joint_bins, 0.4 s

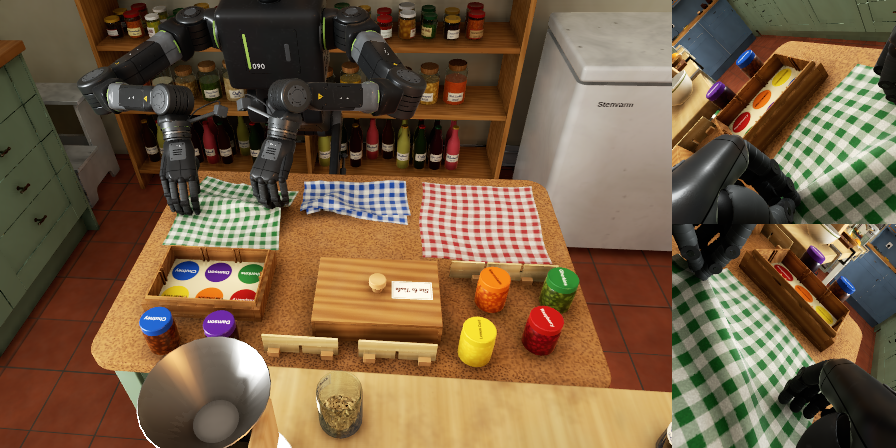R joints 86 34 -72 98 53 -76 49, 593 -95 876, 2 1 -100, 97 24 2, 64, tips 15 6 124, 21 85 125, 4 85 125, -13 85 122, -28 87 110. L joints 90 28 -69 87 58 -77 38, 629 88 911, 1 0 -100, -96 29 -1, 0, tips 16 -49 119, 22 -53 125, 4 -52 124, -13 -48 122, -28 -50 109. Torso joints 191. Base. Camera 1470 339 1590, -75 -10 -66, -10 99 -3

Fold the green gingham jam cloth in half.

128 129 128 131 128 127 129 211 128 126 127 128 130 128 128 129 128 128 131 128 128 132 127 128 128 128 128 128 128 128 1 128 128 128 128 128 128 128 128 128 128 128 128 128 128 128 128 128 128 128
